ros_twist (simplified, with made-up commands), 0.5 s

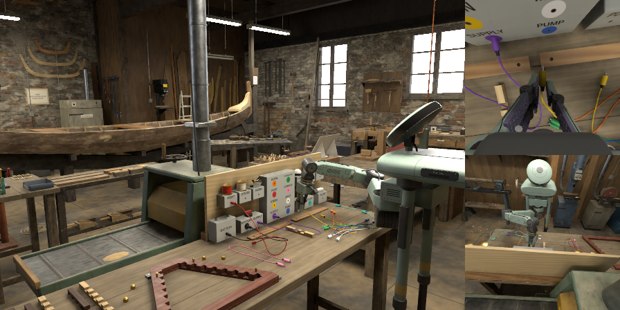R 708 -23 100, 23 -5 -97, -15 -99 1, 13. Base. Camera -392 1554 698, 71 -68 -16, -70 -72 -2

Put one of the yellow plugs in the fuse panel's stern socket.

twist: {linear: {x: 0.094, y: 0.162, z: 0.036}, angular: {x: 0.00, y: -0.01, z: 0.25}}
gripper: {position: 0.007}
cmd_vel: {linear: {x: 0.000, y: 0.000}, angular: {z: 0.000}}
